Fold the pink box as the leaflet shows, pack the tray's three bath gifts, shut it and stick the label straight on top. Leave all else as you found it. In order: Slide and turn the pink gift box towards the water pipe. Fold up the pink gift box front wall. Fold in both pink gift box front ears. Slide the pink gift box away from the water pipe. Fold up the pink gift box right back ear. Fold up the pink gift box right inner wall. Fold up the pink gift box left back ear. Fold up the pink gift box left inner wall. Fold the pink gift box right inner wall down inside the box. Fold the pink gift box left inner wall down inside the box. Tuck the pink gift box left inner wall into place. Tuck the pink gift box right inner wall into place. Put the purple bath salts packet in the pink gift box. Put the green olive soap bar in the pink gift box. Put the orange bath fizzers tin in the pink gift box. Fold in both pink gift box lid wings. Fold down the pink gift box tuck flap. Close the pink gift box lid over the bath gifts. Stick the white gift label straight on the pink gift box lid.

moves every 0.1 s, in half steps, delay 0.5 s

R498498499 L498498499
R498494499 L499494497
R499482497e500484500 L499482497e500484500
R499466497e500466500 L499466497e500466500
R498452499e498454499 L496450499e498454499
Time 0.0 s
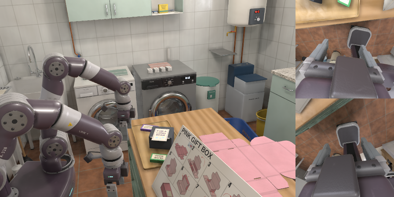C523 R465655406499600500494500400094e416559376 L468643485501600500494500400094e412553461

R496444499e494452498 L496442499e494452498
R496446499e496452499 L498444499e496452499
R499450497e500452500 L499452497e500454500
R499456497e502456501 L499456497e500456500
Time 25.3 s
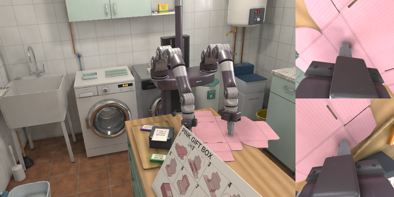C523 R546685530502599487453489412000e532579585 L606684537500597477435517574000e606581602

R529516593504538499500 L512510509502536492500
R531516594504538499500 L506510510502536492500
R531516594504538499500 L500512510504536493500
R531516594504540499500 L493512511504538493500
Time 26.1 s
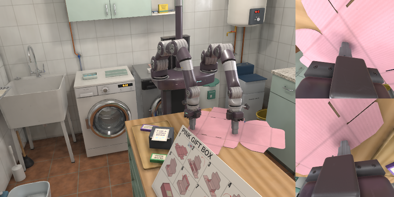C523 R556685561499600498418498444000e540569595 L612684539501598479479521595000e609581602

R530516573506536501500 L472512512503536495500
R529516569507536504500 L468510513503536495500
R528516564507536506500 L466510512503534497500
R527516560505534503500 L466510512505532497500
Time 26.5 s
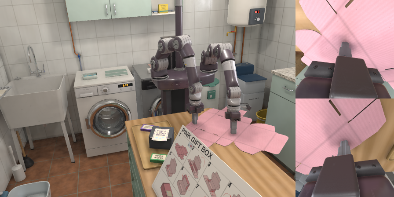C523 R562685577499600499405499469000e546565602 L610684540501598480507520598000e608580602

R526516554505530503500 L464510512503532497500
R526516547506528501500 L467510510503530497500
R523516541504526501500 L469510509502526499500
R523516534504522501500 L471510509502524499500
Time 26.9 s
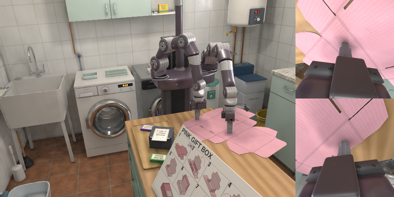C523 R568685590497600501400497495000e552563608 L605684542501598481532517593000e605580603

R522516530504520501500 L475510508500520498500
R519516525502516500500 L478510507500518500500
R510516519502510500500 L484510506
R505516514
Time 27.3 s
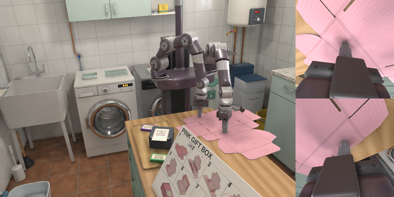C523 R574685598495600502402495518000e558563613 L598684543500599484552514584000e602580603

hold
L499510504500500500500
hold
hold
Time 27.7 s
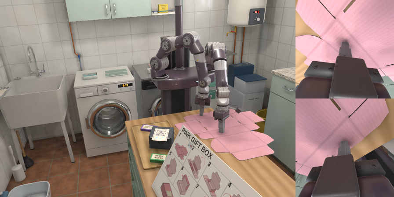C523 R577685602494600502405494531000e561563617 L594684544499599484564513576000e599579603

R500500508 L502476509501488502500
R500484508502496499500 L504444515503474503500
R500462508502490499500 L513434524505450505500
R500446510500484498500 L516450537506430508500
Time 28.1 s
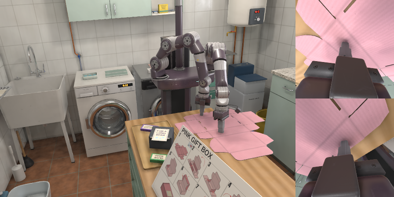C523 R577685603494600502405494532000e561563617 L594684544499599484564513576000e599579603

R499448512500474498500 L519464542508420510500
R499456512500464498500 L519472540508418510500
R499462512500460498500 L520476538508416508500
R499466512500460498500 L519476540508418508500
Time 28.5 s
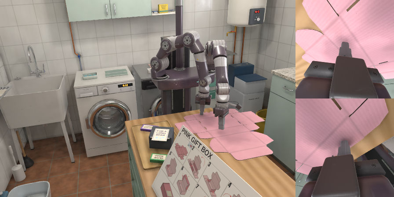C523 R578683603495600503405494530000e560562618 L595678546499599485554513583000e599575605

R499468512500460498500 L519474540508418508500
R501470515499460498500 L517474539510418509500
R501470515498460500500 L517476539510418511500
R501470513500460500500 L517476539508420510500
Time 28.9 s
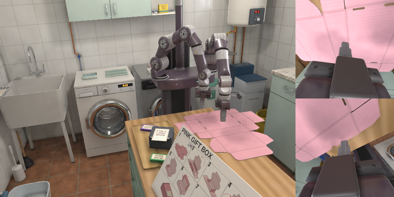C523 R578673605496600502401496510000e556554622 L599670554499599490499510599000e601566610

R501470513500462498500 L518476537508420508500
R499470514500462498500 L518474537508418508500
R499470514500460498500 L518474537508418510500
R499470514500460498500 L516474537508420510500
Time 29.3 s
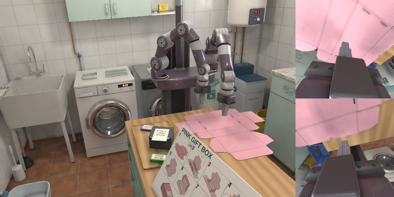C523 R578666608497600501402497480000e552548627 L603665562497600495442502582000e604560614

R499470514499462498500 L516476537510420509500
R499472512499466498500 L514476534508424508500
R498484508500478500500 L509484523505452505500
R499494504 L504494509503482503500
